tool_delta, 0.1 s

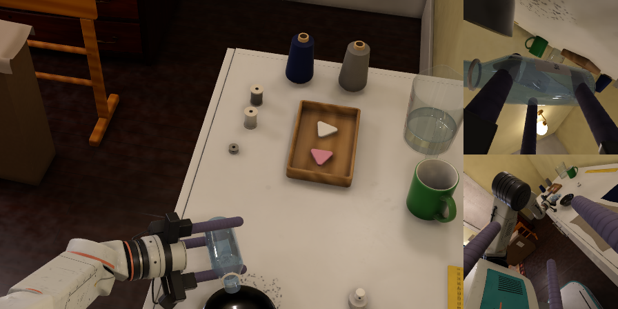R -327 697 40, 42 19 89, 91 -13 -40, 116. L 14 979 660, 92 21 34, -39 65 65, 76. Camera 1068, 1 75 66, 100 -1 0

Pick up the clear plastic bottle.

R500500500500500500500 L497496501500500509492
